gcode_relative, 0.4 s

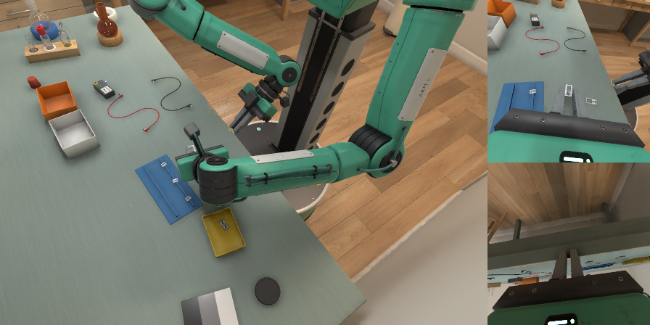R 338 38 2, 70 -10 -71, 13 99 0, 9. L 501 62 46, -26 -77 -58, -95 32 0, 15. Camera 731 430 631, -43 -37 -82, -75 66 9

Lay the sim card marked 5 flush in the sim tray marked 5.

T1 G91 G1 X1.0 Y-0.4 Z2.5 A0.0 B0.0 C0.0 S9.0
T2 G91 G1 X0.0 Y0.0 Z0.0 A0.0 B0.0 C0.0 S9.7
